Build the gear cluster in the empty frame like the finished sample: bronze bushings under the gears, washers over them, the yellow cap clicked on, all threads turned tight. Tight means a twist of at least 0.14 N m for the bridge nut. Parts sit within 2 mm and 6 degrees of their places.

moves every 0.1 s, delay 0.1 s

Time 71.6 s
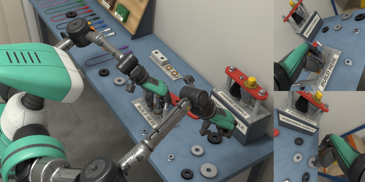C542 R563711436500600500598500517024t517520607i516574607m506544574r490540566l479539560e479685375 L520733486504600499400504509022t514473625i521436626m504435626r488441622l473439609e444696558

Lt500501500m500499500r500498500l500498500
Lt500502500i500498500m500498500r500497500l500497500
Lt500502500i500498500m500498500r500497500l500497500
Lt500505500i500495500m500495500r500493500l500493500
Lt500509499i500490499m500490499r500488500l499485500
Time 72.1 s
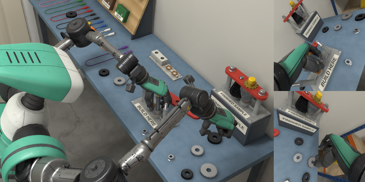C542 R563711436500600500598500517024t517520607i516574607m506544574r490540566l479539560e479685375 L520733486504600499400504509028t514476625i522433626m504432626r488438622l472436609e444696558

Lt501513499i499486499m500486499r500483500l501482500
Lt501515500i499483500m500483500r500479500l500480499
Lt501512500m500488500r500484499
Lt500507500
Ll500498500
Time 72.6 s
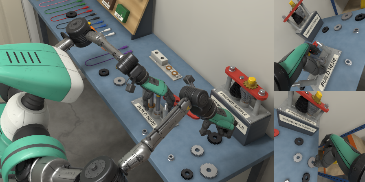C542 R563711436500600500598500517024t517520607i516574607m506544574r490540566l479539560e479685375 L520733486504600499400504509067t515494625i521412626m504412625r488413622l472410609e444696558

Lr500499500
L500497500
L500485500
L500470500
L499455500
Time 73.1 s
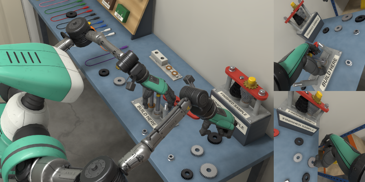C542 R564711436500600500598500517024t517520607i516574607m506544574r490540566l479539560e479685375 L520729486504600499400504509069t515496624i521412626m504411625r488411621l472410609e444696558

L498447502e496478490
L494451510500497500500
L488462521500494500500
L480479536500490500500
L474492546500487500500
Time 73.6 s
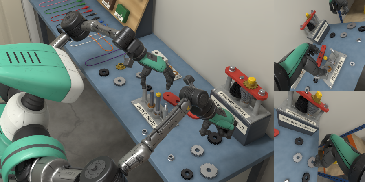C542 R563711436500600500598500517024t517520607i516574607m506544574r490540566l479539560e479685375 L517707491504600499400504503069t515496624i521412626m504411625r488411621l472410609e441687556

L471499551500485500500e467502531
L471501552500485501500e464503530
L470502552500485501500
L471503552501486501500
L471504552501486501500
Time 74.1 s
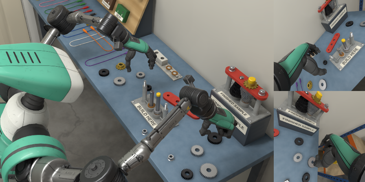C542 R563711436500600500598500517024t517520607i516574607m506544574r490540566l479539560e479685375 L503707517505600500403504478069t515496624i521412626m504411625r488411621l472410609e425689571

L471504551500485501500
L471504551500485501500e464513518
L471504552501485501500e462513516
L471504552501485501500e462515514
L471505552500485500500
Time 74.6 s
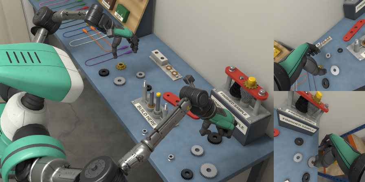C542 R563711436500600500598500517024t517520607i516574607m506544574r490540566l479539560e479685375 L488709543504600501411504454069t515496624i521412626m504411625r488411621l472410609e407696581

L471505551500486500500
L471504551500486501500
L471504551501486501500
L471505551501485501500
L471506551500485501500
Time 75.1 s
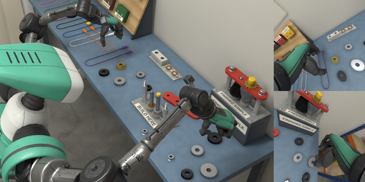C542 R563711436500600500598500517024t517520607i516574607m506544574r490540566l479539560e479686375 L473712569503600501426503433069t515496624i521412626m504411625r488411621l472410609e389706586

L471506551500485500500
L471506551501485500500
L471506551501486501500
L472506551500486501500
L472506551500486500500
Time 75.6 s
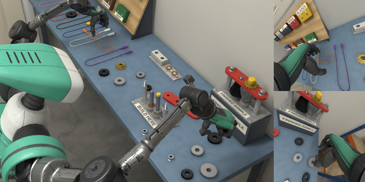C542 R563711436500600500598500517024t517520607i516574607m506544574r490540566l479539560e479686375 L460715593502600502443503418069t515496624i521412626m504411625r488411621l472410609e376715585

L471506551501485500500
L471507551501485500500
L471507550501485500500
L471508551500486500500
L471508551500486501500
